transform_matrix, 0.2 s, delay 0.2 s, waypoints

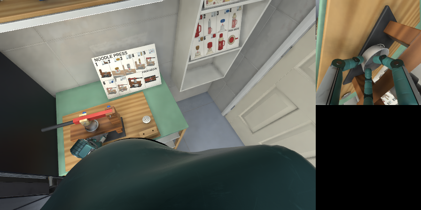R 447 179 62, 63 -11 -77, 76 -13 64, 30, tips 0 -22 152, 19 11 152, -22 13 153. Base. Camera 89 -30 890, 44 -22 -87, -45 -89 0
matrix: 0.167 0.757 0.631 0.447 0.986 -0.128 -0.107 0.179 0.000 0.640 -0.768 0.062; gripper: 0.030; thumb: 0.000 -0.022 0.152; index: 0.019 0.011 0.152; middle: -0.022 0.013 0.153
base: 0.000 0.000 0.000

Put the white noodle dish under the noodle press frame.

matrix: 0.252 0.744 0.619 0.426 0.968 -0.193 -0.162 0.191 0.000 0.640 -0.768 0.069; gripper: 0.027; middle: -0.019 0.011 0.152
